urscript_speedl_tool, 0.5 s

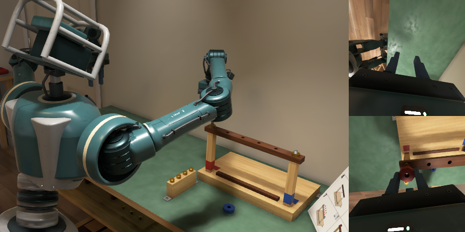R 151 486 1273, 0 100 0, 82 0 -57, 38. L -317 430 1466, -1 100 0, 69 1 73, 39. Base. Camera 764, 1 36 93, 100 -2 0

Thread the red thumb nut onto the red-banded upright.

speedl(in_tool([0.002, 0.001, 0.031, -0.01, 0.01, 0.00]), a=5) # right
rq_move(255) # right
speedl(in_tool([0.000, 0.000, 0.000, 0.00, 0.00, 0.00]), a=5) # left
rq_move(164) # left
set_base([0.000, 0.000, 0.000])
